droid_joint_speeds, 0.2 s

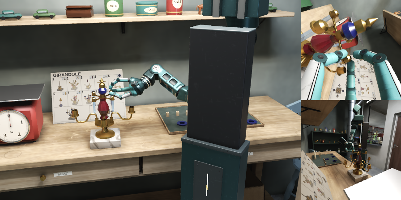R joints -78 28 85 60 -93 2, 1 591 259, -53 83 -15, 65 51 56, 18, tips 0 -18 152, 12 7 150, -17 10 152. Torso joints 775. Base. Camera -1200 -399 761, 79 51 -34, 53 -85 -1

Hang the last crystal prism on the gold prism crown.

[0.00, 0.00, 0.00, 0.00, 0.00, 0.00, 0.86, 0.000, -0.008, 0.000, 0.007, 0.001, 0.000, -0.003, 0.005, 0.000, 0.000, 0.000, 0.000, 0.00]
